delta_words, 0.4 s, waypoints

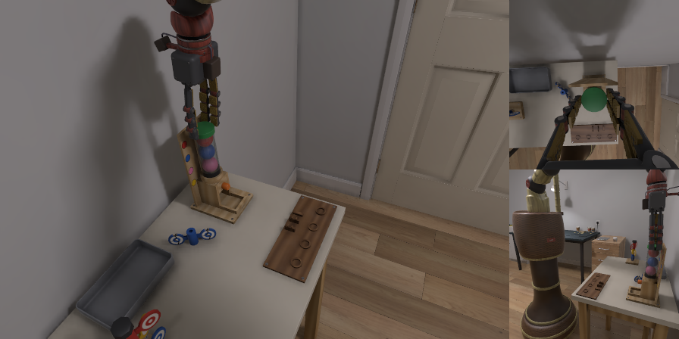R -146 414 642, -10 99 5, 46 0 89, 53. Camera 667, -4 66 75, 100 7 0

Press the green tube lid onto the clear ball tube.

R right 2 down 11 near 2 tipnear 1 tipright 1 close 12
